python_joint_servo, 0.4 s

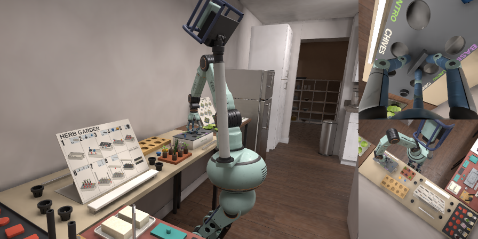R joints 36 19 117 5 38 -42, 325 -258 92, -2 -2 -100, 100 4 -2, 36, tips 0 -26 146, 23 14 147, -22 13 147. Torso joints 275. Base. Camera -456 1254 517, 51 -84 -19, -85 -52 3
arm.servo_j([0.635, 0.329, 2.038, 0.085, 0.670, -0.737])
arm.gripper.move(0.036)
arm.move_thumb(0.000, -0.026, 0.146)
arm.move_index(0.023, 0.014, 0.147)
arm.move_middle(-0.022, 0.013, 0.147)
torso.move(0.275)
base.move(0.000, 0.000, 0.000)

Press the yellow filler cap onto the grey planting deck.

arm.servo_j([0.638, 0.293, 2.027, 0.081, 0.716, -0.735])
arm.gripper.move(0.056)
arm.move_thumb(0.000, -0.036, 0.146)
arm.move_index(0.032, 0.018, 0.147)
arm.move_middle(-0.031, 0.018, 0.147)
